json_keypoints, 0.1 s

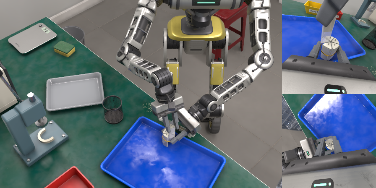R 600 -148 880, 37 21 -91, 48 -88 -1, 24. L 581 -157 795, 54 -77 -34, -82 -57 0, 50. Camera 1368 -216 1936, -66 -4 -75, -3 100 -3
{"right": {"points": [556.0, -173.0, 988.4, 589.6, -128.8, 879.7, 610.7, -167.8, 879.4]}, "left": {"points": [516.7, -64.3, 835.4, 552.6, -176.9, 794.5, 610.2, -136.6, 794.6]}}

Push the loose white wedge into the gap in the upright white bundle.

{"right": {"points": [554.2, -173.9, 985.4, 588.5, -131.0, 876.7, 608.3, -167.6, 876.4]}, "left": {"points": [516.9, -64.3, 835.3, 554.5, -175.7, 794.4, 608.8, -137.7, 794.5]}}
